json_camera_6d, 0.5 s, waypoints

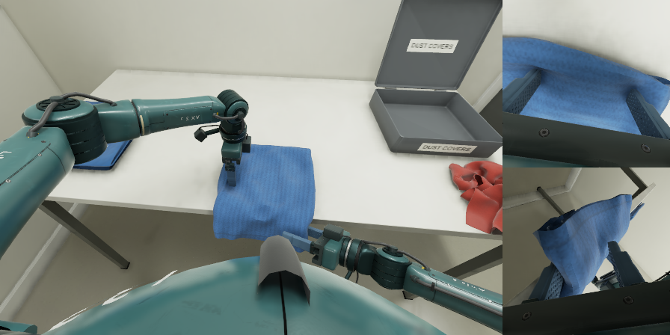R 106 163 560, -80 -17 58, -60 12 -79, 55. L -47 -2 667, -1 66 75, 10 -75 65, 110. Base. Head 6 49. Camera 1323, 0 -66 -75
{"right": {"position": [0.106, 0.163, 0.560], "rotation": [-0.064, 0.979, 0.192, -0.603, 0.115, -0.789], "gripper": 0.055}, "left": {"position": [-0.047, -0.002, 0.667], "rotation": [-0.995, -0.085, 0.057, 0.102, -0.749, 0.655], "gripper": 0.110}, "base": [0.000, 0.000, 0.000], "head": [0.102, 0.850]}

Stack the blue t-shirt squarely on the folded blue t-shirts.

{"right": {"position": [0.106, 0.163, 0.560], "rotation": [-0.064, 0.979, 0.191, -0.603, 0.115, -0.789], "gripper": 0.000}, "left": {"position": [-0.047, -0.001, 0.668], "rotation": [-0.995, -0.085, 0.058, 0.102, -0.749, 0.655], "gripper": 0.110}, "base": [0.000, 0.000, 0.000], "head": [0.102, 0.850]}
